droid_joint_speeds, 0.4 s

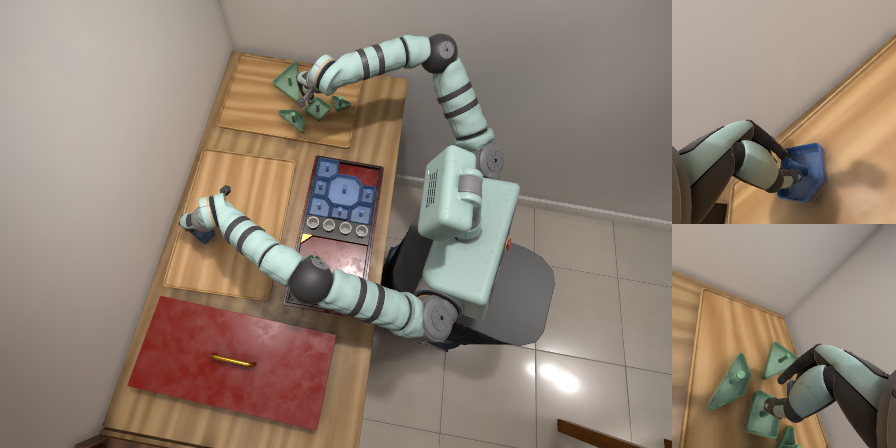R joints 145 63 -109 85 116 -97 112, 679 -230 127, 0 0 -100, 82 -57 -1, 13, tips 13 21 104, 13 57 106, 6 36 62. L joints 139 42 -139 52 133 -57 69, 793 236 43, 0 0 -100, -92 -39 0, 4, tips 13 -27 105, 13 -50 106, 6 -36 62. Torso joints 73. Base. Camera 352 363 978, 10 -30 -95, -92 -40 3

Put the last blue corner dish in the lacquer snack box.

[0.00, 0.00, 0.00, 0.00, 0.00, 0.00, 0.00, 0.84, 0.000, 0.000, 0.000, 0.000, 0.000, 0.000, 0.000, 0.000, 0.000, 0.01, 0.02, 0.08, -0.03, -0.02, -0.09, 0.00, 1.00, 0.000, -0.011, -0.006, 0.002, 0.012, -0.006, 0.000, 0.000, -0.007, 0.001, 0.000, 0.000, 0.000]
